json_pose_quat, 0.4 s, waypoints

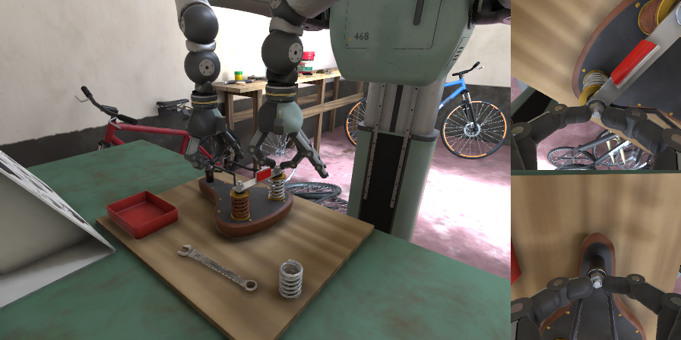R 457 -269 87, 1 0 -100, -100 -5 -1, 8, tips 0 -12 129, 23 97 133, 0 13 130, -23 97 134. L 414 -91 118, -1 -1 -100, 51 -86 1, 8, tips 0 14 128, 23 -96 135, 0 -12 130, -23 -94 137. Base. Camera 891 248 368, -70 -59 -40, -65 76 0
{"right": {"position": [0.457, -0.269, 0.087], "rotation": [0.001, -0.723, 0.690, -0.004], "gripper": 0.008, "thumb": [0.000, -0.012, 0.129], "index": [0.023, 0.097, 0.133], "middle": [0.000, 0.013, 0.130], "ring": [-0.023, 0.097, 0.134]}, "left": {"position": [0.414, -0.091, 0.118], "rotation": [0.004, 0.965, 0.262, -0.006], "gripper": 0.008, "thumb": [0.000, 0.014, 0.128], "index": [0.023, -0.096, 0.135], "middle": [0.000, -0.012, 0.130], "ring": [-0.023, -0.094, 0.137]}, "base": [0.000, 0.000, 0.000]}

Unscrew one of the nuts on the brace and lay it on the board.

{"right": {"position": [0.457, -0.270, 0.087], "rotation": [0.000, -0.849, 0.529, -0.005], "gripper": 0.000, "thumb": [0.000, -0.007, 0.126], "index": [0.023, 0.087, 0.140], "middle": [0.000, 0.005, 0.126], "ring": [-0.023, 0.087, 0.141]}, "left": {"position": [0.415, -0.092, 0.117], "rotation": [0.002, 0.851, 0.526, -0.005], "gripper": 0.000, "thumb": [0.000, 0.009, 0.126], "index": [0.023, -0.089, 0.139], "middle": [0.000, -0.002, 0.126], "ring": [-0.023, -0.091, 0.138]}}
